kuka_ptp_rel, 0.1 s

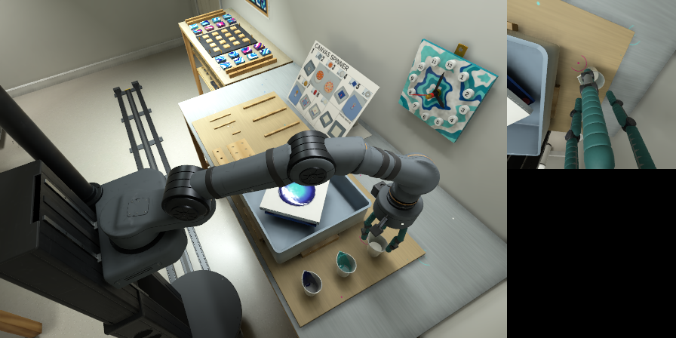R joints 17 8 63 52 -22 77 -108, 659 -257 940, -1 0 -100, 87 -49 -1, 66. Torso joints 828. Base. Camera 233 -469 1737, 20 60 -77, 90 -42 -9

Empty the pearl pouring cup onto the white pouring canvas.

PTP_REL {A1 0.04, A2 -0.12, A3 0.26, A4 -0.50, A5 -0.11, A6 0.31, A7 -0.04}
